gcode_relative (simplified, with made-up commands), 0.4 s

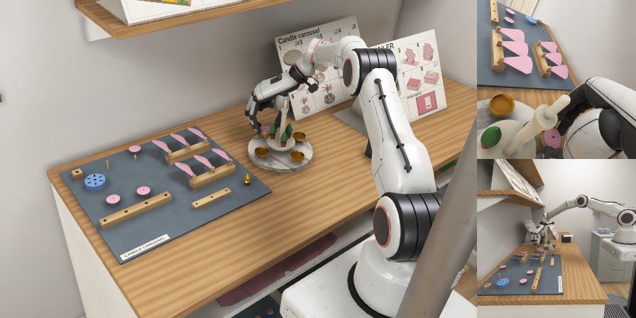R 753 -251 62, 1 2 -100, 65 76 3, 30, tips 21 40 177, 33 93 178, 9 91 178, -15 60 79, -31 60 72. Base. Camera -215 617 898, 63 -49 -60, -59 -80 4

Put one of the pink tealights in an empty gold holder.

G91 G1 X0.0 Y-0.5 Z2.5 A0.0 B0.0 C0.0 S34.9
M100 (thumb) -0.2 -10.1 2.4
M100 (index) 0.8 5.5 0.8
M100 (middle) 0.0 5.6 1.1
